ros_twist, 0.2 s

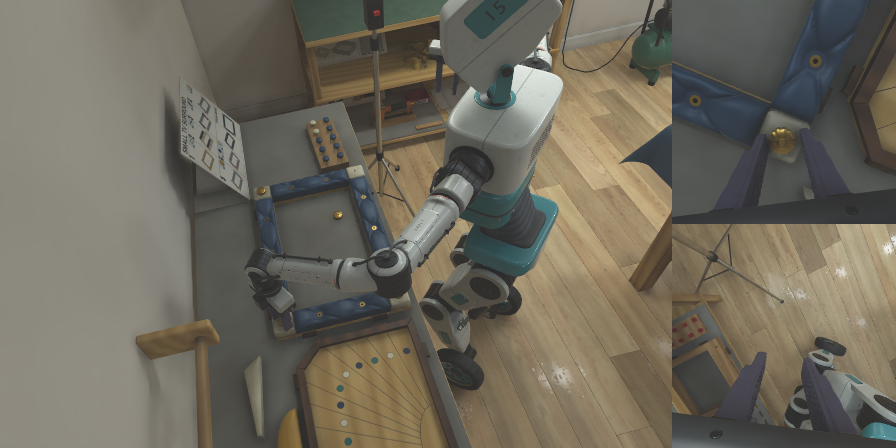R 332 -307 178, 0 0 -100, -98 -19 -1, 44. L 339 651 60, 0 0 -100, -98 22 0, 40. Base. Camera -253 1059 1242, 42 -49 -76, -83 -55 -10

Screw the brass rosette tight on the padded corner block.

right_twist: {linear: {x: 0.000, y: 0.000, z: 0.000}, angular: {x: 0.00, y: 0.00, z: 0.00}}
right_gripper: {position: 0.044}
left_twist: {linear: {x: 0.000, y: 0.000, z: 0.000}, angular: {x: 0.00, y: 0.00, z: 0.02}}
left_gripper: {position: 0.000}
cmd_vel: {linear: {x: 0.000, y: 0.000}, angular: {z: 0.00}}
